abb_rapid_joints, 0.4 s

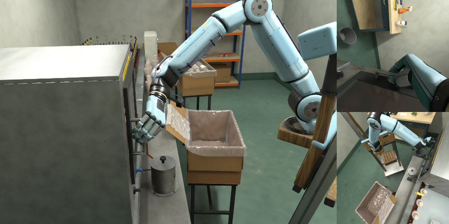R joints -35 30 18 101 -113 -43 8, 531 524 1145, 29 64 -71, -91 42 0, 1, tips 15 38 125, 21 54 126, 4 54 125, -12 54 122, -28 56 109. Torso joints 704. Camera -39 1036 1574, 61 -68 -41, -75 -66 -2
MoveAbsJ [-34.6,30.2,18.4,101.3,-112.6,-42.8,7.7], vmax, fine, tool0;
g_MoveTo 0.6;
Set_thumb [15.0,38.4,124.9];
Set_index [20.9,54.0,125.8];
Set_middle [4.2,54.0,125.4];
Set_ring [-12.4,53.7,122.0];
Set_little [-28.1,55.8,109.3];
Set_torso [704.0];

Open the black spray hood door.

MoveAbsJ [-33.2,28.8,18.8,103.8,-113.3,-45.6,5.3], vmax, fine, tool0;
g_MoveTo 0.0;
Set_thumb [18.3,64.3,112.8];
Set_index [20.0,40.6,119.6];
Set_middle [4.2,48.8,121.8];
Set_ring [-12.4,50.2,121.9];
Set_little [-27.1,52.4,109.3];
